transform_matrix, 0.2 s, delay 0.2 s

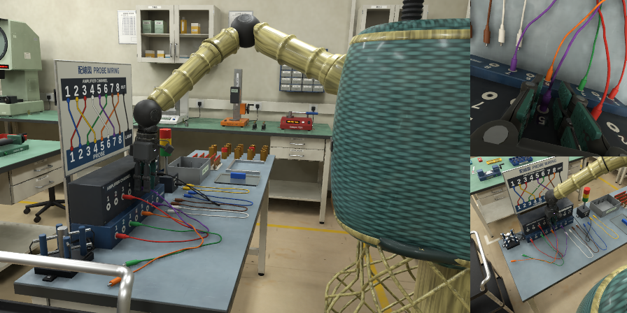R 765 -110 129, 7 1 -100, -4 100 1, 27. Base. Camera 256 945 492, 19 -95 -22, -98 -21 3
matrix: -0.997 -0.038 0.065 0.765 -0.038 0.999 0.009 -0.110 -0.065 0.006 -0.998 0.129; gripper: 0.027
base: 0.000 0.000 0.000

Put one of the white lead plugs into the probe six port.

matrix: -0.997 -0.043 0.065 0.750 -0.043 0.999 0.010 -0.123 -0.065 0.007 -0.998 0.149
